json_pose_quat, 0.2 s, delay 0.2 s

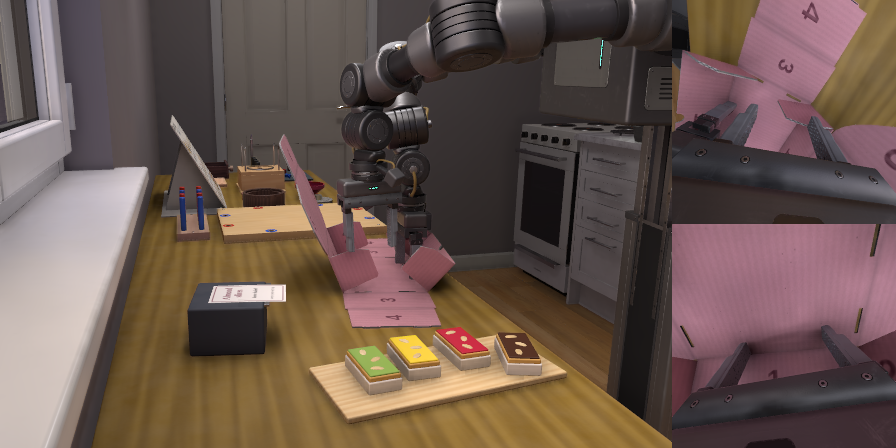R 454 -36 815, 0 0 -100, 6 -100 0, 100. L 550 79 898, -5 1 -100, 98 17 -5, 71. Camera 741 1196 1206, -11 -97 -23, -99 11 0
{"right": {"position": [0.454, -0.036, 0.815], "rotation": [0.000, -1.000, -0.029, -0.002], "gripper": 0.100}, "left": {"position": [0.550, 0.079, 0.898], "rotation": [0.020, -0.643, -0.765, 0.013], "gripper": 0.071}}

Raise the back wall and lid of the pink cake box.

{"right": {"position": [0.455, -0.037, 0.803], "rotation": [-0.002, -1.000, -0.025, -0.001]}, "left": {"position": [0.528, 0.082, 0.880], "rotation": [0.042, -0.642, -0.765, 0.027], "gripper": 0.070}}
